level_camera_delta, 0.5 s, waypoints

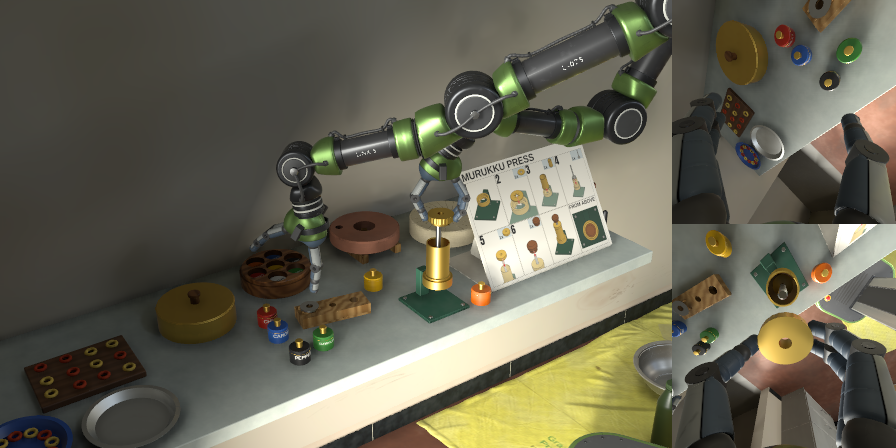R 198 794 1600, 1 100 0, 100 -1 2, 49, tips 0 -33 145, 12 33 146, -12 33 146. L -135 821 1447, -42 88 23, 77 48 -42, 126, tips 0 75 145, 12 -74 147, -12 -74 147. Base. Camera 1061, -2 45 89, 100 4 0

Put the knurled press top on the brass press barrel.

R501509539499499501486t500521495i500483495m500482495 L500500500 B500500500
